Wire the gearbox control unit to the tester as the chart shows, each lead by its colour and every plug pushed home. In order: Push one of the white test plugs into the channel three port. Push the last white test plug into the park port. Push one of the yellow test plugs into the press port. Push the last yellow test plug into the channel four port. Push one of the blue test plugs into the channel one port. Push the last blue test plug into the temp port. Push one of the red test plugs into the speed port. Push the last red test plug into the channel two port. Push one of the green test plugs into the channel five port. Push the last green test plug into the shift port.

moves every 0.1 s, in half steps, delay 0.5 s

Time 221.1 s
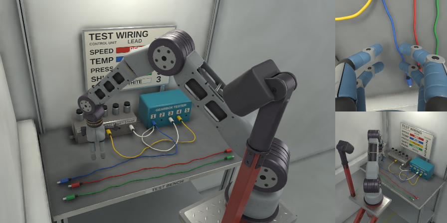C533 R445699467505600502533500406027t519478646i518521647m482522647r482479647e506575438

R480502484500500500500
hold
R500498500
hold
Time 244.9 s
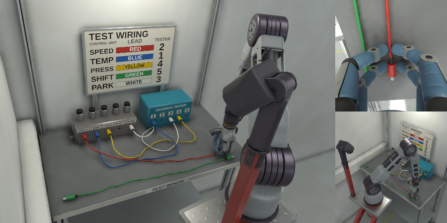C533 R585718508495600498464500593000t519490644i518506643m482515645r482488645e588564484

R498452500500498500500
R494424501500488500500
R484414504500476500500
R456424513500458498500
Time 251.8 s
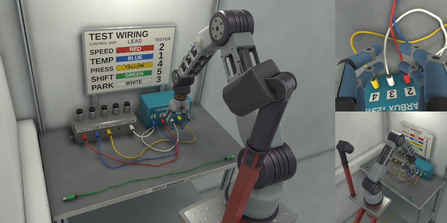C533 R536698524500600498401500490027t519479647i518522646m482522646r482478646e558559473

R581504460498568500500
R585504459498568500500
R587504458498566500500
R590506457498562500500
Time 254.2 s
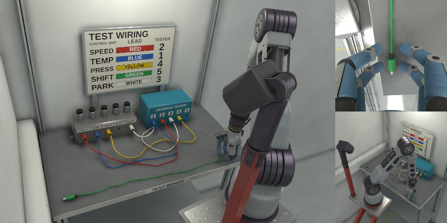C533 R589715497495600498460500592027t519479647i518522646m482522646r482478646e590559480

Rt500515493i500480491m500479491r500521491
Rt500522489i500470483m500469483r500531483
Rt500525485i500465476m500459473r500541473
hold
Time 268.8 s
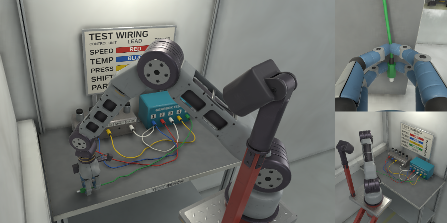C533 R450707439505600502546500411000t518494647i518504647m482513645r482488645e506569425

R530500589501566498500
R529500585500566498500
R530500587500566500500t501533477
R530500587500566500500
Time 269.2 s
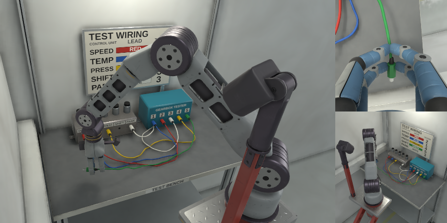C533 R455698454506600500509500400000t518494647i518504647m482513645r482488645e512565435

R531500591502564500500
R535500599500564498500
R536502602500562498500
R531510602500554500500
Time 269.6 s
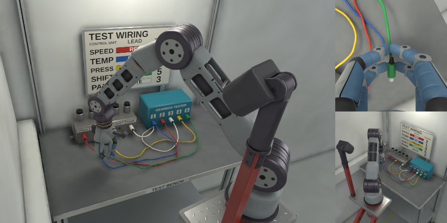C533 R462698472506600497463500407000t518494647i518504647m482513645r482488645e516567445

R522520591500542500500
R512536573500526500500
R501542553500514500500
R495538536
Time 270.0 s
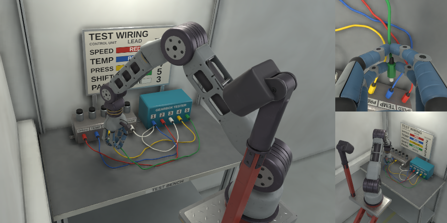C533 R468698491505600494426500433000t518494647i518504647m482513645r482488645e520570457

R494530526
R498516515
hold
hold
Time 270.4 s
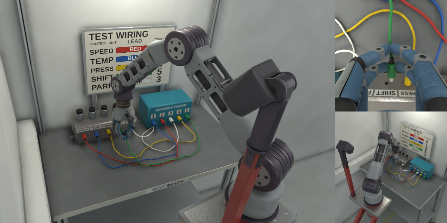C533 R472703508504600493411500454000t518494647i518504647m482513645r482488645e521578467

hold
hold
R499498502
R496498507
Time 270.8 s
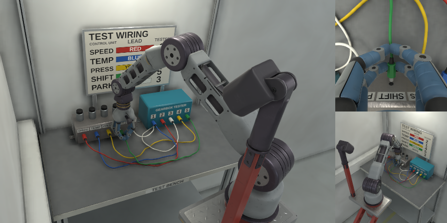C533 R471708513504600493411500455000t518494647i518504647m482513645r482488645e520582469

R494498510502500500500
R495498512
R494496510
R497496511
R495496512
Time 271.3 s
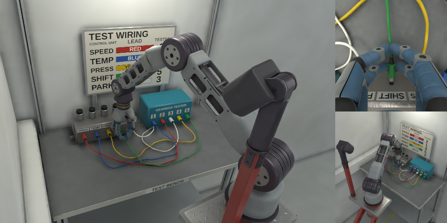C533 R470708513504600493411500455000t518494647i518504647m482513645r482488645e520582469

R493496514
R491496515
R493496514
R492496516
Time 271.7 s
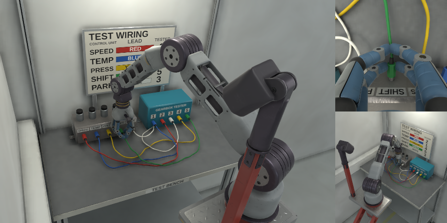C533 R470708515504600493411501455000t518494647i518504647m482513646r482488645e519583470

R492496516
R491496515
hold
R498496507
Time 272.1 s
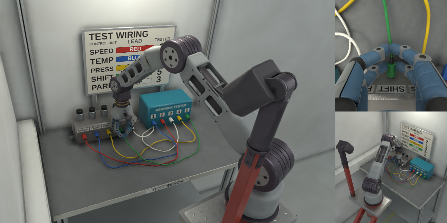C533 R469707516505600493411501455000t518494647i518504647m482513646r482488645e519585471

R499496502
R500498498
R501498496
hold
hold
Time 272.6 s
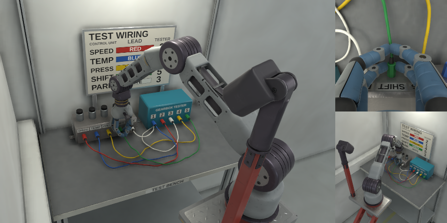C533 R468707517505600492411501455000t518494647i518504647m482513646r482488645e519585471

Ri500458465
R500498500t501525483i500467475m500466479r500533480
Rt501505494i500491492m500486493r500513494
Rt501489499i500512499m500503500r500496501
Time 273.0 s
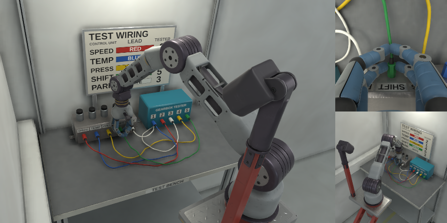C533 R469707517504600493411501455000t518494647i518504647m482513646r482488645e519584471

R500498500t500486500i500516500m500507501r500493501
Rt500484502i500519502m500507501r500492501
Rt500493501i500512502m500506501
Ri500504501m500502501r500498501
Rt500501500i500499500
R502486493t500499500i500500501m500501500r500499500
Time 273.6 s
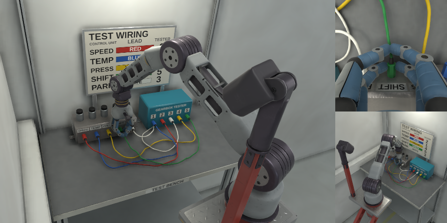C533 R469707517504600493411501455000t518493644i518505644m482514646r482486646e519584471

R508462482500500502500t500499500i500501500
R518434463i500501500
R529416443502500501500
R537406425504500501500t500497500i500503500m500503500r500497500
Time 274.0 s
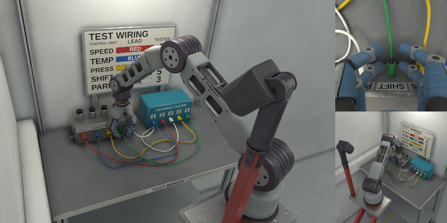C533 R469707517504600494411501455026t518479646i518522647m482521647r482479647e519584471

R543402413505500503500t500493500i500507500m500507500r500494500
R542406411505500503500t500490500i500510500m500510500r500490500
R539414416505500503500t500489500i500511500m500511500r500489500
R533426426t500490500i500511500m500511500r500489500
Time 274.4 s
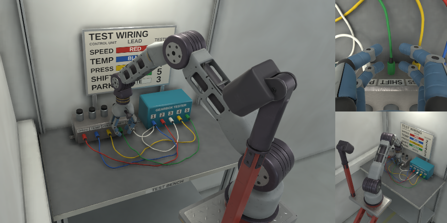C533 R471698512503600494411500455027t518478646i518522647m482522647r482478647e524573465

R530438437
R525450451500500500500
R519460460
R512472474
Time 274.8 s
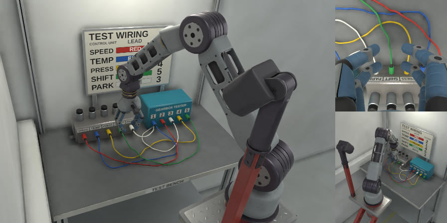C533 R479679495500600498411500455042t518470646i518529647m482529647r482471647e536553449

hold
R501496498
R500500500500500500500
R500500500
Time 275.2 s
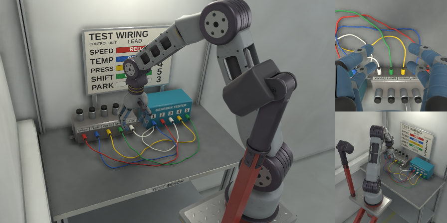C533 R485667483499600500411500455059t518463646i518537647m482538647r482463647e545544438

hold
hold
hold
hold
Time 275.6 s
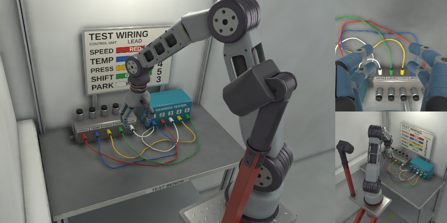C533 R486665481500600500411500455059t518462646i518538647m482538647r482463647e546543437

hold
hold
hold
hold
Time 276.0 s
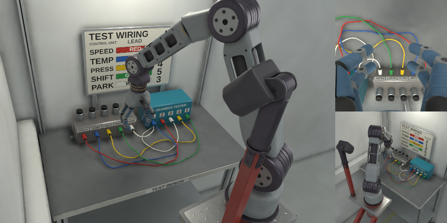C533 R486665481500600500411500455059t518462646i518538647m482538647r482463647e546543437

hold
hold
hold
hold
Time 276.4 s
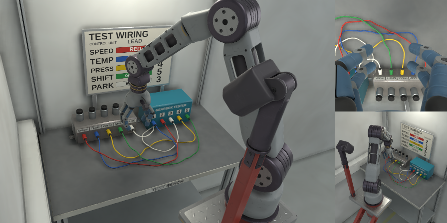C533 R486665481500600500411500455059t518462646i518538647m482538647r482463647e546543437

done
